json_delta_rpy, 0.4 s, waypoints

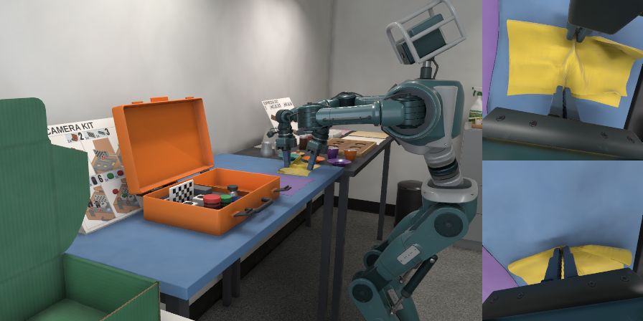R 547 -22 14, -11 1 -99, -4 -100 0, 6. L 442 -18 15, 25 1 -97, -5 -100 -2, 3. Base. Camera -104 1650 417, 45 -87 -21, -88 -47 1

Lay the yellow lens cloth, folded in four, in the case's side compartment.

{"right": {"position": {"x": 0.2, "y": -1.4, "z": 23.0}, "rotation": {"roll": -0.8, "pitch": 0.2, "yaw": 0.1}, "grip": 0.04}, "left": {"position": {"x": -0.6, "y": -0.9, "z": 22.3}, "rotation": {"roll": 0.0, "pitch": 0.4, "yaw": 0.1}, "grip": 0.04}, "base": {"forward": 0.1, "left": 0.2, "turn_left": 0.0}}
